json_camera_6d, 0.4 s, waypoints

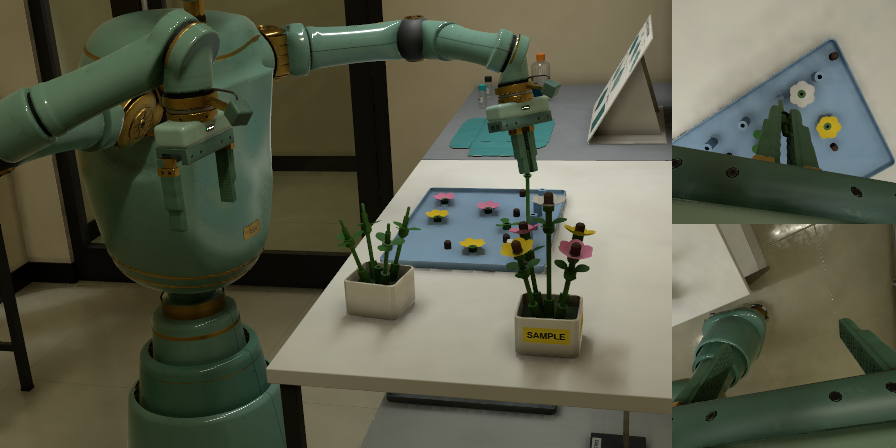R -173 -23 1246, 8 94 33, -42 33 -85, 110. L 352 -106 1750, 19 98 10, -89 22 -41, 8. Base. Camera 1457, -8 -94 -33
{"right": {"position": [-0.173, -0.023, 1.246], "rotation": [0.903, 0.073, -0.423, -0.422, 0.328, -0.845], "gripper": 0.110}, "left": {"position": [0.352, -0.106, 1.750], "rotation": [0.421, 0.013, -0.907, -0.886, 0.220, -0.408], "gripper": 0.008}, "base": [0.000, 0.000, 0.000]}

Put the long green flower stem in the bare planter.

{"right": {"position": [-0.173, -0.023, 1.246], "rotation": [0.903, 0.072, -0.423, -0.422, 0.328, -0.845], "gripper": 0.110}, "left": {"position": [0.345, -0.150, 1.732], "rotation": [0.421, 0.012, -0.907, -0.886, 0.221, -0.408], "gripper": 0.000}, "base": [0.000, 0.000, 0.000]}
